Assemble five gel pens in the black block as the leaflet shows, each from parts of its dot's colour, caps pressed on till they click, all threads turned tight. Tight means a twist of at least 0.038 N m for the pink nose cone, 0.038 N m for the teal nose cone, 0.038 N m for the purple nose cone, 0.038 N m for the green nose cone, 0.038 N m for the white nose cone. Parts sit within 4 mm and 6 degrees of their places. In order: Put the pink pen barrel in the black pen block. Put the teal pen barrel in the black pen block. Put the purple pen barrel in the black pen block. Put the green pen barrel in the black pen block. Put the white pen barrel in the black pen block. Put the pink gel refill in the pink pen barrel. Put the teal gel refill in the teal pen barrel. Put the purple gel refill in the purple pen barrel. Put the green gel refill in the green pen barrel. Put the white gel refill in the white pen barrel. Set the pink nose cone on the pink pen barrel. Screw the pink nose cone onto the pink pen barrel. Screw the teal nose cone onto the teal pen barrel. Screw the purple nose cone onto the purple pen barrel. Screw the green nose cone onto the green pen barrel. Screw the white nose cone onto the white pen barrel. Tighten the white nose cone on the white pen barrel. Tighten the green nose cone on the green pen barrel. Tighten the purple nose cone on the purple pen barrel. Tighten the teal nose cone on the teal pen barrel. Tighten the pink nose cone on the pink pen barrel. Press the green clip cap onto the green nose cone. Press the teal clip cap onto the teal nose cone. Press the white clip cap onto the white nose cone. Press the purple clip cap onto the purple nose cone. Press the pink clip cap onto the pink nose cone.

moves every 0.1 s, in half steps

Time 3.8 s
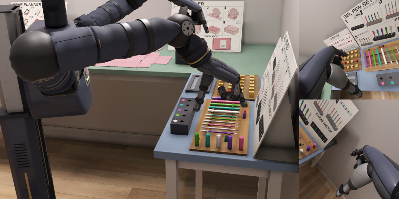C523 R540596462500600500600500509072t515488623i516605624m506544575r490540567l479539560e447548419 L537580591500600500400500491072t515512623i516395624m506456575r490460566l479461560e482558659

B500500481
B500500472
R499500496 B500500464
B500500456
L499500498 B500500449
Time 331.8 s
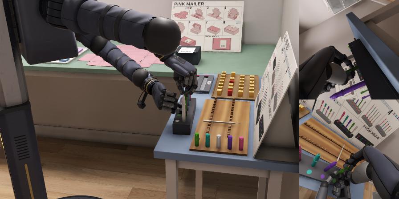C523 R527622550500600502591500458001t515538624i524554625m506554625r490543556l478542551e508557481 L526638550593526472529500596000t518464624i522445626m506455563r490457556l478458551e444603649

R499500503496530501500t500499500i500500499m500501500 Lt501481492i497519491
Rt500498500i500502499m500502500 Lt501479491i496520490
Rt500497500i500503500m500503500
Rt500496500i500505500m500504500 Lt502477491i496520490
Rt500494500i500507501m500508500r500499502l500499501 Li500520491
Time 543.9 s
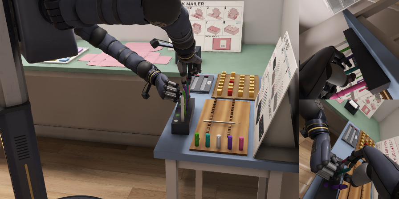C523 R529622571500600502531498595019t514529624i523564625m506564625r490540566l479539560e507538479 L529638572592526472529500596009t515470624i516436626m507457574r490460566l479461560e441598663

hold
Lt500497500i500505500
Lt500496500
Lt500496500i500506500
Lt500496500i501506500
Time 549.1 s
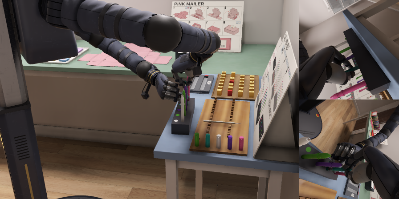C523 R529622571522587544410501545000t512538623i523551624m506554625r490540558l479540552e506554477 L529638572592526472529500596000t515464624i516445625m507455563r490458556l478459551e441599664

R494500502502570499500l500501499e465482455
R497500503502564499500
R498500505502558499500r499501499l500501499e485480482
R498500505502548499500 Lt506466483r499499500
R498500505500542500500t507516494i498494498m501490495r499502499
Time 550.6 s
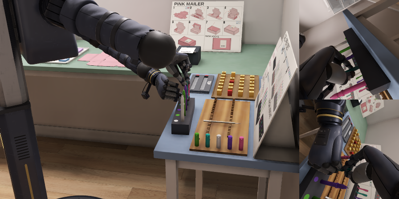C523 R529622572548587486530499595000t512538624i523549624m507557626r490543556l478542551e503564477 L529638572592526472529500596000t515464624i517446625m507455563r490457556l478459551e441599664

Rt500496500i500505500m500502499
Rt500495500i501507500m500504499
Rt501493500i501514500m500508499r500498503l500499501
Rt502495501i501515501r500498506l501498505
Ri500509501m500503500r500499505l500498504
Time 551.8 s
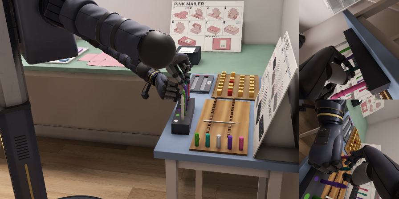C523 R528622572548587485530500595020t515529624i524565625m506565625r490541565l479538558e503564477 L529638572592526472529500596000t516464624i517446625m507455563r490457556l478459551e441599664

R499502496498460501500l500501501
R499502492496430501500
R501500491501432502500
R502498495503448501500
R503498497503456501500
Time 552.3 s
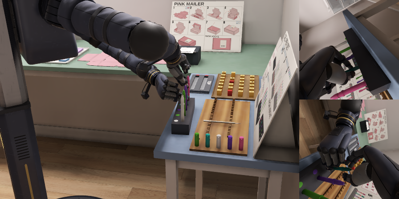C523 R528623571549587508482501598020t515529624i524565625m507565625r490541566l479539559e498555469 L529638572592526472529500596000t516464624i517446625m507455563r490457556l478459551e441599664

R504500499501458502500e504472499
R504500499500458500500
R503500497500458500500
R503500497500458500500
R502500499500458500500e505518507
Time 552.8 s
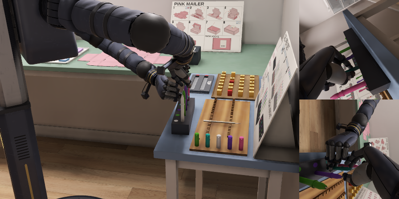C523 R529623571543587525449501586020t515529624i524565625m507565625r490541566l479539559e500551470 L529638572592526472529500596000t516464624i517446625m507455563r490457556l478459551e441599664

R502500499501456502500
R503502497501438502500e517532524
R506500498500416500500
R508502497500406500500
R510502499500406500500t500503500i500498500m500498500
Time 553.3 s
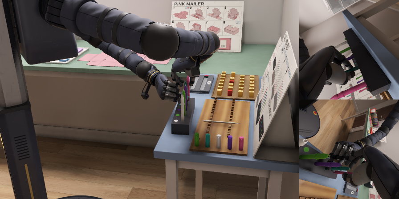C523 R530622571516587547406500533019t515529624i523563625m507565625r490541566l479539559e506559480 L529638572593526472529499596000t515464624i517446625m507455563r490457556l478458551e441599664

R504502501498436501500t500505500i500497500m500495500
Rt500505500i500496500
R499500498497496499500t500505500i500496500m500495500
R499500498t500505500i500496500m500495500
Rt500505500i500496500m500495500 Lt506466482i507533481
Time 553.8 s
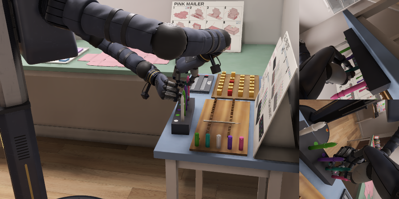C523 R530622571502587550400499505007t515536625i524559625m507558625r490541566l479539559e511561488 L529638572592526472529500596000t516464624i517446625m507455563r490457556l478458551e441599664

R501500502500500500500t500505500i500496500m500495500
Rt500502499i500501500m500499500
Rt501509497i499498499m499497498r500500499
Rt502517493i499494497m499493496r500500497l500500497
Rt503522491i498489496m499490495l501500497
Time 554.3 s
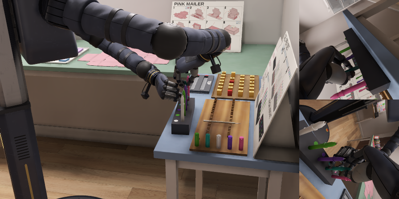C523 R530622571502587550400499505002t515539624i524558625m506555625r490541565l478539559e511561488 L529638572592526472529500596000t516463624i516445625m507455563r490457556l478458551e441599664

R500500500500514500500r500500497
R496500501500532500500t503519492r500500497l501501498e483492468
R494500500500550500500t503519492i498491497l501500498
R494500500500564500500r500500497l500500498
R492502503499572498500l500500498
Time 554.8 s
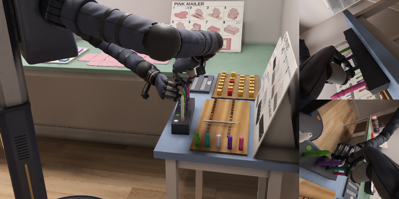C523 R530622571519587545408500540000t514540624i524556625m506554625r490540561l479540555e505559478 L529638572592526472529500596000t516463624i516445625m507455563r490457556l478458551e441599664

R494502502499574498500r500501497l500500498e464478451
R495502504502568499500
R497502503502560499500t505519492m500491495r500501498l500501498
R497500503500554500500
R498500505500550500500m500492496r500501498
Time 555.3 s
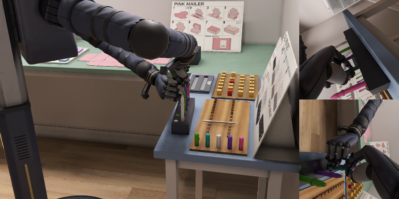C523 R529623571542587525448501585000t511541623i524554624m506554625r490541557l478541552e499555469 L529638572592526472529500596000t516464624i516445625m507455563r490457556l478458551e441599664

R498500505502548499500
R498500505502548499500e492520496
R498500505499552498500e494538502
R499500504499556498500e498550511
R502500506499562498500
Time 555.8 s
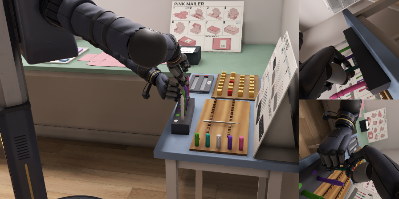C523 R529623571549587506487501599000t510541623i524554624m506554625r490542556l478541551e497561470 L530638572592526472529500596000t516462623i516447625m507455563r490457556l478458551e441599663

R503500508499570498500
R505500507499558498500t505510497i499497499m499495498
R505500502499530498500t501500500i499500500m500499500
Rt500499500i500501500m500501500 Lt505468484
Rt501498500i500503500m500503500
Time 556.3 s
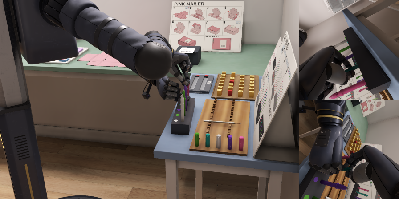C523 R529622572547587485531500595001t509538624i524555624m506555625r490542556l478541551e500571476 L530638572592526472529500596000t516462623i516447625m507455563r490457556l478458551e441599663

Rt501497500i500504500m500504500
Rt502492500i501509500m500508500r500499502l500500502
Rt504491500i500510501r500497503l500499503
Rt504494501m500505500r500499506
Ri499501501r500499504l501499505
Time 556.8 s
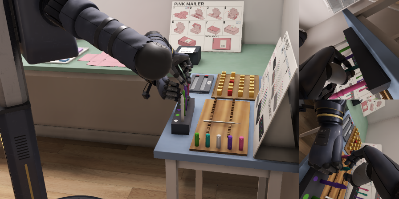C523 R529623572547587484531501595020t513530624i524566625m506564625r490540560l478540554e500571476 L530638572592526472529500596000t516462623i516447625m507455563r490457556l478458551e441599663

Rt502500500r500499503
Rt501500500r500500502l501499504
Rt501500500r500500502l500500502
Rr500500502l500500502
Rr500500502
hold
R498494501r500501501 Lt502483493i503517492
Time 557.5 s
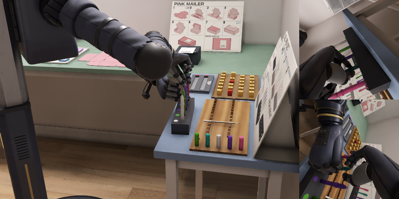C523 R529623572547587484530501595020t515529624i524564625m506564625r490540565l479539560e500571476 L530638572592526472529500596000t516462623i516447625m507455563r490457556l478458551e441599663

R496486499501500497500 Lt500501500i500501500
R496478499 Lt500502500i499499500
R496476501 Lt500502500i497498500
R499478503 Lt500502499i499497499
R501484502 Lt500505500i498493499m500500502r500501502l500501501
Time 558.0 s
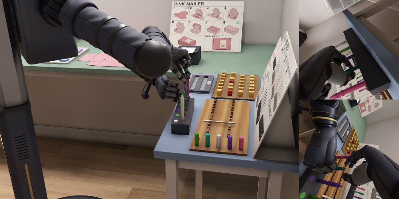C523 R529618572548586485530500595020t515529624i524564625m506564625r490540566l479539560e501569476 L529638572592526472529500596001t516466624i517443626m507455563r490457556l478458551e441599664

R500490500 Lt500506500i498492499m500503504r500502504l500501504
Lt499504501m500501507r500501503l500501503
L496500501t499501501i499498501m500500504r500501507l501501505
L489500504m499500503l501501504
L485500505i500501500m499500502l501501504
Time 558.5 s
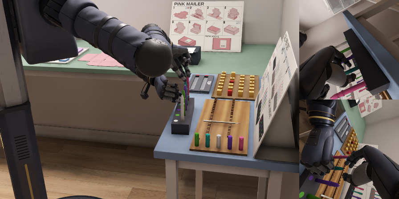C523 R529616572548586485530500595020t515529624i524564625m506564625r490540566l479539560e501568476 L528638572592526472529500596010t515471624i515435626m507457569r490459564l478460557e440599664

L485500505r500500502
L489498504m500500502
L494498502m500500502
Lm500500502l500500501
Lm500500502
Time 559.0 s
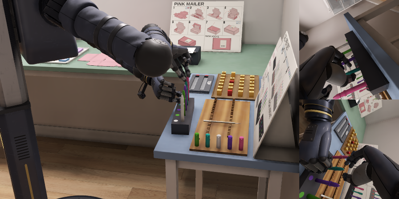C523 R529616572548586485530500595020t515529624i524564625m506564625r490540566l479539560e501568476 L525638573592526472529500596009t515471624i515436625m506457572r490459566l478461559e438599666

L500500500m500500502
L502500499m500499502
L504500499
L508498497
L509498497
L509500497498498501500
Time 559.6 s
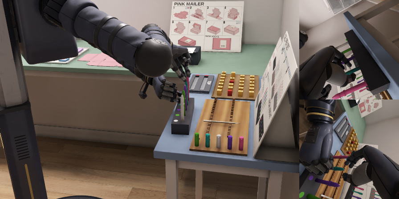C523 R529616572548586485530500595020t515529624i524564625m506564625r490540566l479539560e501569476 L527638573592526472529500596009t515471624i515436625m506457574r490459566l478461560e439599665

L509502497
L508502497
L506500500
hold
hold
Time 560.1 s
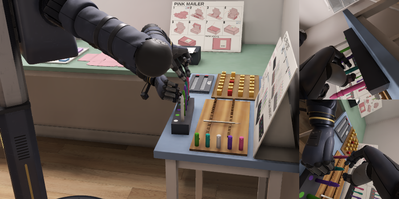C523 R529616572548586485530500595020t515529624i524564625m506564625r490540566l479539560e501569476 L529638572593526472528501596009t515471624i515436625m506457574r490459566l478461560e440599664

L500500500t500495500i500503500
Li500504500
Lt500495500
Lt500495500i500504500
Lt500495500i501504500
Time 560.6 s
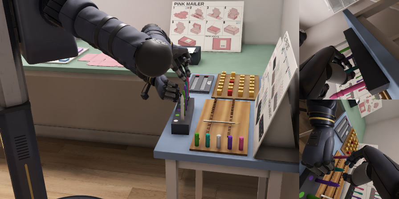C523 R529616572548586485530500595020t515529624i524564625m506564625r490540566l479539560e501569476 L529638572593526472528501596001t515465625i516440625m506457574r490459566l478461560e440600663

Lt500495500i501504500
Lt501493498i501506498
Lt502480492i503519492m500500497r500500498l501500498
Lt504469484i506530484r500500497
Lt505466482i507532482m500500497l501499497
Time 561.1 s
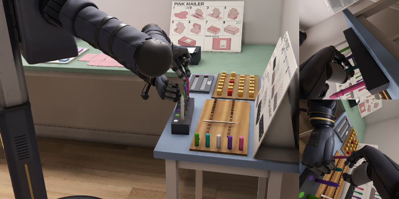C523 R529616572548586485530500595020t515529624i524564625m506564625r490540566l479539560e501569476 L529638572593526473528500596000t515460624i516443625m506456572r490459564l479461558e440600663

Li507533482m500500497r500500497l501499497
L494500500501500502500m500500497r500500497
Lm500500497l500500498
L493500498500500500500m500500497r500500497l500500498
hold
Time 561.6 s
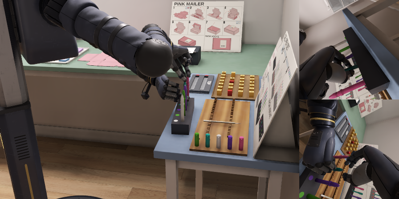C523 R529616572548586485530500595020t515529624i524564625m506564625r490540566l479539560e501569476 L529638572593526473528500596000t515460623i516443625m506456567r490459560l479460554e441599663

Lm500500497r500499497l500499498
hold
Lm500500497r500499498l500499498
hold
Lt503476489i505525488r500499499
Lt501491497i502509497m500500501r500500501l500500501
Lt500501500i500499500
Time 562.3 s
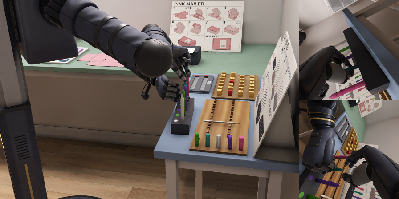C523 R529616572548586485530500595020t515529624i524564625m506564625r490540566l479539560e501569476 L529638572593526473528500596000t515461624i516442625m507456564r490458557l478459552e440599663

L494500500t500502500i500498500
Lt500502499i499497499
Lt500502499i499497499
Lt500506500i499495500m500501503r500501503l500500502
Lt500507501m500502504r500501504l501502505
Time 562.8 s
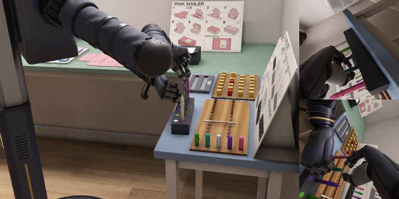C523 R529616572548586485530500595020t515529624i524564625m506564625r490540566l479539560e501569476 L528638572593526473528500596005t515467624i515437625m507457566r490459560l478459554e440599664

Li500499501m500500507
Lt500502500r500500502l500500503
Li500501500r500500502l500500502
Lm499500502r500500502
Lm499500502r500500502
Lr500500502l501500501
L498500501m500500501r500500502
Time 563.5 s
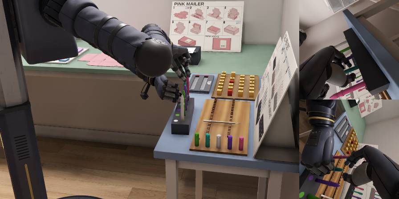C523 R529616572548586485530500595020t515529624i524564625m506564625r490540566l479539560e501569476 L528638572593526473528500596009t515470624i515436625m506457574r490460565l478461559e440599664

L492498503
L485496505
L482494504
L484494503
L491498503
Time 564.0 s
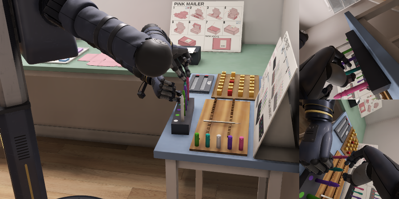C523 R529616572548586485530500595020t515529624i524564625m506564625r490540566l479539560e501569476 L525637573593526473528500596009t515470624i515436625m506457574r490460566l479460559e438599666

hold
hold
hold
L504500499
L508500497
L509502497
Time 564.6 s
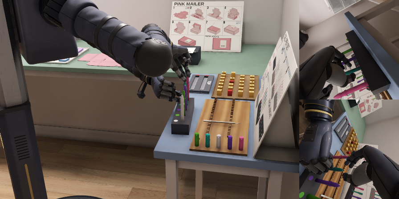C523 R529616572548586485530500595020t515529624i524564625m506564625r490540566l479539560e501569476 L525637573593526473528500596009t515470624i515436625m506457574r490460566l479460559e438599666

L511502494
L511502494
L509502497502500499500
L506502498
L504502499
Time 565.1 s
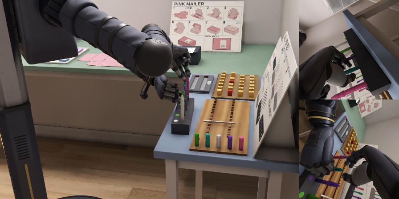C523 R529616572548586485530500595020t515529624i524564625m506564625r490540566l479539560e501569476 L528638572593526473528500596009t515470624i515436625m506457574r490460566l479460559e440599664

hold
hold
Lt500497500i500504500
Lt500496500
Li500505500
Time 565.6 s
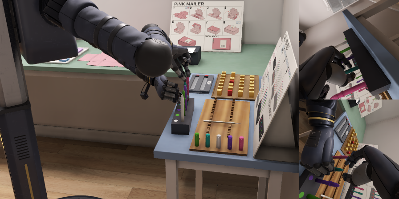C523 R529616572548586485530500595020t515529624i524564625m506564625r490540566l479539560e501569476 L528638572593526473528500596004t515467624i515439625m506457574r490460566l479460559e440599664

Lt500497500i500505500
Lt500497500i500505500
Lt500497500i501505500
Lt501495499i501506498
Lt502482493i503519491m500500498r500500498l500500498
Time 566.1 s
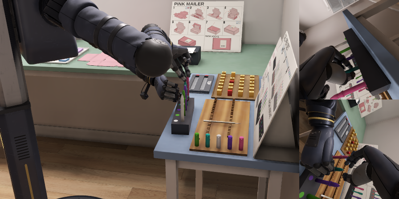C523 R529616572548586485530500595020t515529624i524564625m506564625r490540566l479539560e501569476 L528638572593526473528500596000t515466624i516444626m506457574r490460566l479460559e440599664

Lt504470486i506530484m500500497r500500497
Lt505466483i507532482m500500497l500500497
Li507532482m500500497r500500497
L494500502t504469484m500500497r500500497l501499498
Lm500500497l501499498
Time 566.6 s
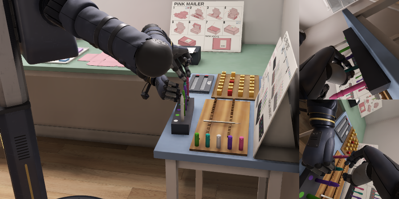C523 R529616572548586485530500595020t515529624i524564625m506564625r490540566l479539560e501569476 L529638572593526473528500596000t515462623i516445625m506456569r490460561l479460556e441599663

L494500502m500500497r500500497l501499498
hold
Lt504471485i507532481m500500497r500499497l500500498
hold
Lm500500497l500500498
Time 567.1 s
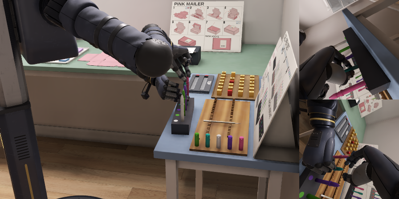C523 R529616572548586485530500595020t515529624i524564625m506564625r490540566l479539560e501569476 L529638572593526473528500596000t515461623i516445625m506456566r490459558l479459553e441599663

hold
Lm500499498r499499499
Lt503477490i505525487l500499499
Lt501492498i502509497m500500501r500500499l500499500
Lt500501500i500499500m500501501r501501501l500500501
L494500502t500502500i500498500
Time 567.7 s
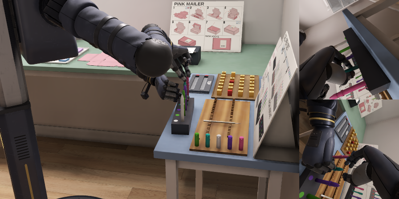C523 R529616572548586485530500595020t515529624i524564625m506564625r490540566l479539560e501569476 L529638572593526473528500596000t515464623i516443626m506456565r491459557l478459552e441599664

Lt500502499i499498499
Lt500503499i499497499
Lt500505501i499495500m500499503r499500503l500500502
Lt500506501i499494500m500500504r499500504
Lt500503501i499496500r499501503l501503503
